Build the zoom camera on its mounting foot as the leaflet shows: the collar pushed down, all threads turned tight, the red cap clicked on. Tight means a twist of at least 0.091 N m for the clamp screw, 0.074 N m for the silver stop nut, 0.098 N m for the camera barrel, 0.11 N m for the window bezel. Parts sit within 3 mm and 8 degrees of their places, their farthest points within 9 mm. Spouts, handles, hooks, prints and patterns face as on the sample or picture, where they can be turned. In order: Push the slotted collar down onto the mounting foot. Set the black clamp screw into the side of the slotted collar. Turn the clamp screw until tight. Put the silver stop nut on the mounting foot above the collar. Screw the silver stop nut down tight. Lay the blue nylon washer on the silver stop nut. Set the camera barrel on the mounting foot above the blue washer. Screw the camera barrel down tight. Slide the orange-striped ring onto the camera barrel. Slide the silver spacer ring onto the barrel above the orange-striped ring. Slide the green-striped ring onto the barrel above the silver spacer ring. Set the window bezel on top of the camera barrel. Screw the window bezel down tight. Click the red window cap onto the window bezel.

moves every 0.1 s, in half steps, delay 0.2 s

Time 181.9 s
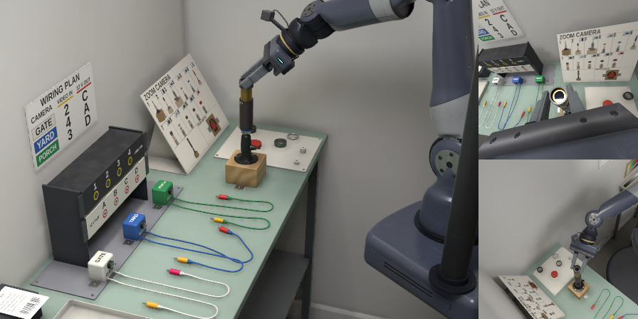C528 R504662639427568503506502600033e599581585

R502508498
R500508500
R500510500
R502508500
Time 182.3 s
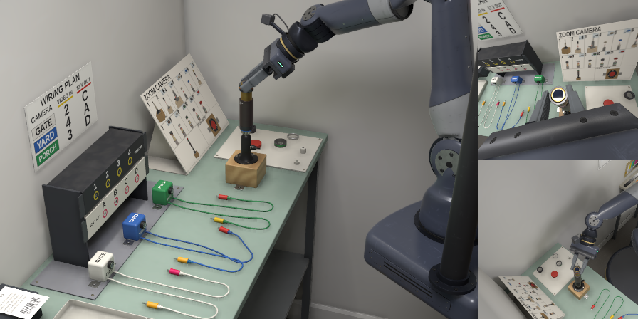C528 R504664639427568503506502600033e598581585

R502508500
R500510500
R500510498
R500510498
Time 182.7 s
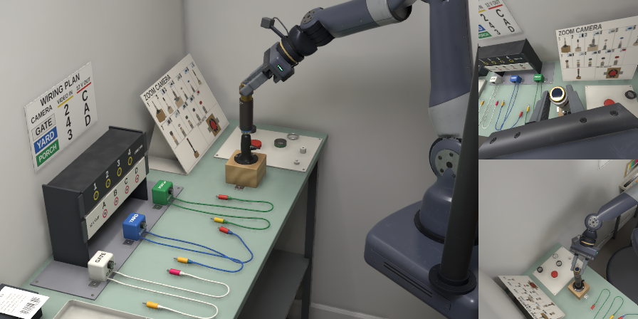C528 R504666639427568503506502600033e597581586

R500510500
R500510500
R500508498500500500515
hold
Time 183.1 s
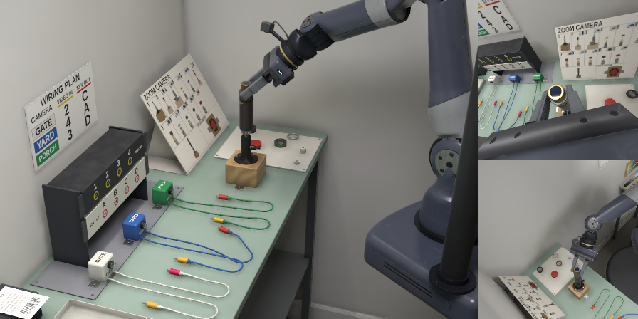C528 R504668639427568503506502600033e597582587

hold
hold
hold
hold
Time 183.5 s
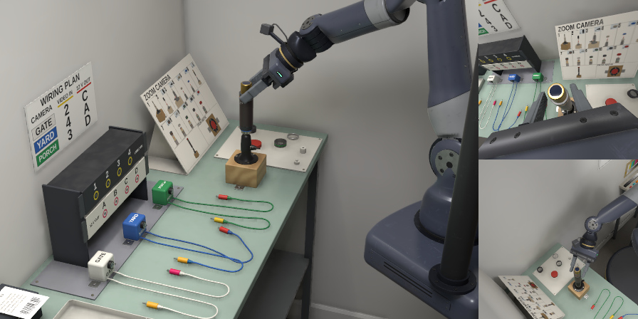C528 R504669639427568503506502600048e596582587

hold
hold
R502500502
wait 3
R518488498
R540476501
R563474510500502500500
